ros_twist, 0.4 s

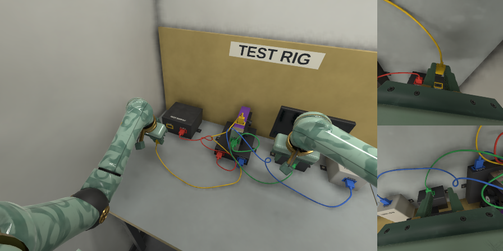R 614 -92 118, 36 0 -93, 1 100 1, 36. L 547 369 69, 34 0 -94, -1 100 0, 20. Base. Head 25 41. Camera 137 36 598, 68 32 -66, 43 -90 0

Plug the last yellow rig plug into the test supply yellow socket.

right_twist: {linear: {x: 0.000, y: 0.000, z: 0.000}, angular: {x: 0.00, y: 0.00, z: 0.00}}
right_gripper: {position: 0.036}
left_twist: {linear: {x: 0.112, y: 0.004, z: -0.032}, angular: {x: 0.00, y: 0.00, z: 0.00}}
left_gripper: {position: 0.000}
cmd_vel: {linear: {x: 0.000, y: 0.000}, angular: {z: 0.000}}
head: {pan: 0.00, tilt: 0.00}
